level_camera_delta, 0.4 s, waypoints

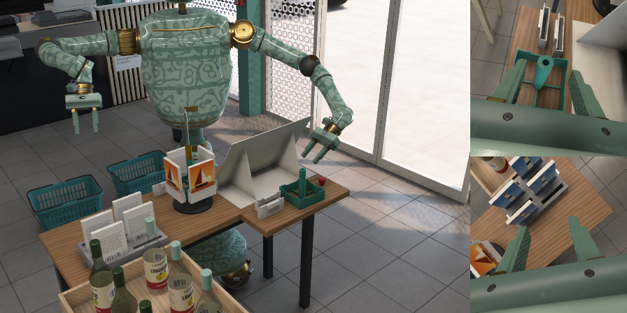R -520 627 1447, 6 88 -47, -99 0 -14, 49. L 262 843 1617, -66 62 -43, -55 -1 83, 55. Base. Camera 1772, -2 46 89, 100 3 0

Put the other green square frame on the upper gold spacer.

R500500500 L468566477499500500500 B500500500
